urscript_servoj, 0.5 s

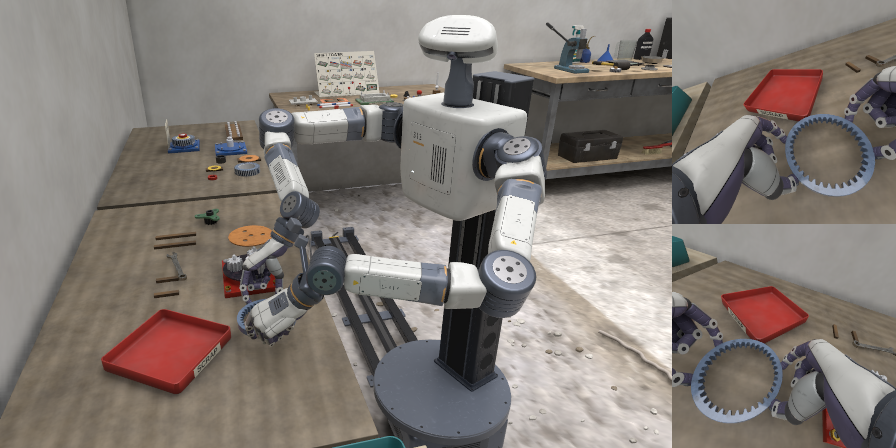R joints 92 22 -110 97 -134 65 -54, 614 -13 45, 13 34 -93, 90 -43 -4, 25, tips 13 16 124, 21 79 126, 5 34 76, -9 33 67, -20 35 60. L joints 62 36 -64 82 67 -55 33, 656 112 45, -13 -34 -93, -97 25 4, 26, tips 13 -17 124, 22 -82 126, 5 -35 76, -9 -33 67, -20 -34 60. Torso joints 611. Base. Camera 1007 895 705, -49 -75 -44, -83 55 -1
servoj([1.5983, 0.3777, -1.9245, 1.6945, -2.3404, 1.1356, -0.9509]) # right
rq_move(187) # right
set_thumb([0.013, 0.016, 0.124]) # right
set_index([0.021, 0.079, 0.126]) # right
set_middle([0.005, 0.034, 0.076]) # right
set_ring([-0.009, 0.033, 0.067]) # right
set_little([-0.020, 0.035, 0.060]) # right
servoj([1.0846, 0.6283, -1.1189, 1.4381, 1.1770, -0.9629, 0.5825]) # left
rq_move(185) # left
set_thumb([0.013, -0.017, 0.124]) # left
set_index([0.022, -0.082, 0.126]) # left
set_middle([0.005, -0.035, 0.076]) # left
set_ring([-0.009, -0.033, 0.067]) # left
set_little([-0.020, -0.034, 0.060]) # left
set_torso([0.611])
set_base([0.000, 0.000, 0.0000])

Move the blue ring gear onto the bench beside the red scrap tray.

servoj([1.5402, 0.3545, -1.9422, 1.6566, -2.4105, 1.0976, -0.9167]) # right
rq_move(223) # right
set_thumb([0.026, 0.027, 0.123]) # right
set_index([0.024, 0.069, 0.125]) # right
set_little([-0.019, 0.035, 0.060]) # right
servoj([1.0393, 0.6072, -1.1324, 1.4128, 1.1586, -0.9058, 0.5666]) # left
rq_move(194) # left
set_thumb([0.022, -0.018, 0.124]) # left
set_index([0.025, -0.078, 0.126]) # left
set_little([-0.019, -0.034, 0.060]) # left
set_base([0.000, 0.000, 0.0002])
